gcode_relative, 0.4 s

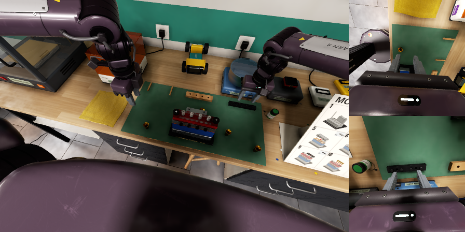R 601 -214 831, 0 0 -100, -2 100 0, 54. L 400 240 946, 0 0 -100, 100 0 0, 35. Base. Camera 122 17 1359, 50 12 -86, 24 -97 0

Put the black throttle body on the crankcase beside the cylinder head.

T1 G91 G1 X0.2 Y-0.8 Z-18.2 A-0.1 B0.1 C-0.8 S53.6
